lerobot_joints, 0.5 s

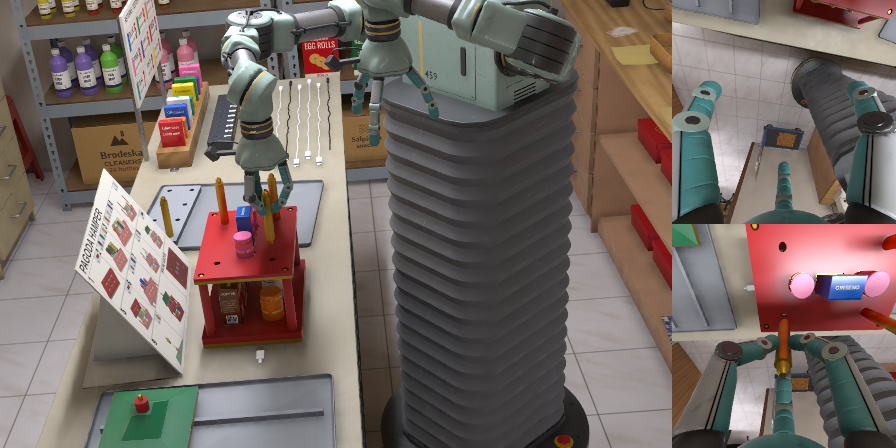R joints 97 11 -96 73 -116 106 9, 571 -31 282, 1 0 -100, -95 -31 -1, 12, tips 0 -14 146, 12 7 146, -12 7 146. L joints 116 37 -85 107 -110 130 -63, 424 165 464, 0 0 -100, 0 -100 0, 142, tips 0 82 147, 71 -41 147, -71 -41 147. Torso joints 503. Base. Camera 1465 1316 1124, -54 -69 -49, -76 65 -8
{"right_j1.pos": 97.0, "right_j2.pos": 11.5, "right_j3.pos": -96.0, "right_j4.pos": 72.9, "right_j5.pos": -116.2, "right_j6.pos": 105.8, "right_j7.pos": 9.5, "right_grip.pos": 9, "right_thumb_x.pos": 0.0, "right_thumb_y.pos": -14.3, "right_thumb_z.pos": 145.8, "right_index_x.pos": 11.9, "right_index_y.pos": 6.8, "right_index_z.pos": 146.1, "right_middle_x.pos": -12.4, "right_middle_y.pos": 7.0, "right_middle_z.pos": 145.7, "left_j1.pos": 116.0, "left_j2.pos": 37.1, "left_j3.pos": -84.6, "left_j4.pos": 106.9, "left_j5.pos": -110.5, "left_j6.pos": 129.8, "left_j7.pos": -62.9, "left_grip.pos": 100, "left_thumb_x.pos": 0.0, "left_thumb_y.pos": 82.0, "left_thumb_z.pos": 146.6, "left_index_x.pos": 71.1, "left_index_y.pos": -41.0, "left_index_z.pos": 146.5, "left_middle_x.pos": -71.1, "left_middle_y.pos": -41.0, "left_middle_z.pos": 146.5, "t1.pos": 503.2, "forward.pos": 0.0, "left.pos": 0.0, "turn_left.pos": 0.0}

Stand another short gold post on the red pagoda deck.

{"right_j1.pos": 96.6, "right_j2.pos": 11.8, "right_j3.pos": -96.1, "right_j4.pos": 73.3, "right_j5.pos": -116.4, "right_j6.pos": 105.4, "right_j7.pos": 9.7, "right_grip.pos": 0, "right_thumb_x.pos": 0.0, "right_thumb_y.pos": -0.6, "right_thumb_z.pos": 139.0, "right_index_x.pos": -4.7, "right_index_y.pos": -3.1, "right_index_z.pos": 135.7, "right_middle_x.pos": 4.8, "right_middle_y.pos": -3.1, "right_middle_z.pos": 134.9, "left_j1.pos": 116.0, "left_j2.pos": 37.1, "left_j3.pos": -84.6, "left_j4.pos": 106.9, "left_j5.pos": -110.5, "left_j6.pos": 129.8, "left_j7.pos": -62.9, "left_grip.pos": 100, "left_thumb_x.pos": 0.0, "left_thumb_y.pos": 82.0, "left_thumb_z.pos": 146.6, "left_index_x.pos": 71.1, "left_index_y.pos": -41.0, "left_index_z.pos": 146.5, "left_middle_x.pos": -71.1, "left_middle_y.pos": -41.0, "left_middle_z.pos": 146.5, "t1.pos": 503.2, "forward.pos": 0.0, "left.pos": 0.1, "turn_left.pos": 0.0}
